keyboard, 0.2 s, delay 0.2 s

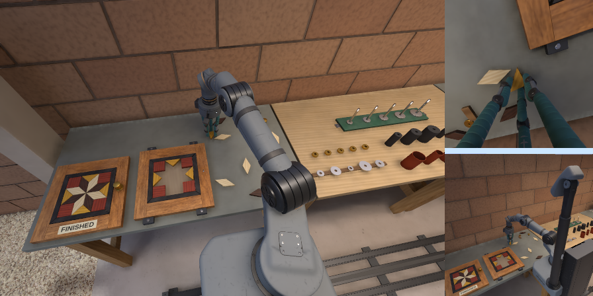R -55 747 685, 0 100 -1, -83 -1 -56, 29. Base. Head -10 52. Camera 767, 0 79 62, 100 0 0

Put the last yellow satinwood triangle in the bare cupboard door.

> a9 r18 s22 e4 x6
